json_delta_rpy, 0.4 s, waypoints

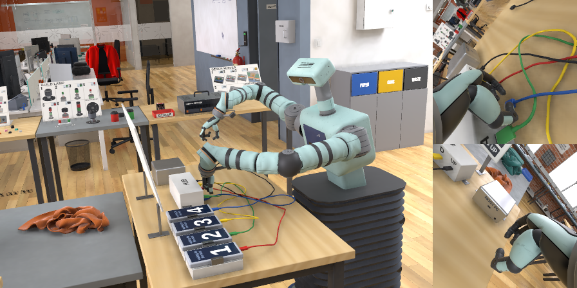R 498 -332 131, 0 1 -100, 100 0 0, 14, tips 14 21 90, 14 58 91, 6 36 62. L 611 36 29, 1 8 -100, 0 100 8, 9, tips 15 -24 91, 14 -55 92, 5 -36 61. Base. Camera 1010 1603 696, -26 -92 -28, -96 28 -5

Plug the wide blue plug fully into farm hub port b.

{"right": {"position": {"x": 0.1, "y": 0.7, "z": 0.2}, "rotation": {"roll": -0.1, "pitch": 0.0, "yaw": 0.0}, "thumb": {"thumb_x": 0.1, "thumb_y": -0.2, "thumb_z": 0.0}, "index": {"index_x": -0.2, "index_y": 0.0, "index_z": -0.1}, "middle": {"middle_x": 0.0, "middle_y": 0.0, "middle_z": 0.1}}, "left": {"position": {"x": -9.6, "y": 2.8, "z": 20.0}, "rotation": {"roll": -0.3, "pitch": 0.1, "yaw": -3.3}, "grip": 0.08, "thumb": {"thumb_x": -0.5, "thumb_y": -2.0, "thumb_z": -0.5}, "index": {"index_x": 0.1, "index_y": 3.5, "index_z": -1.0}, "middle": {"middle_x": 0.0, "middle_y": -0.3, "middle_z": 0.7}}, "base": {"forward": 0.0, "left": -0.7, "turn_left": 0.0}}
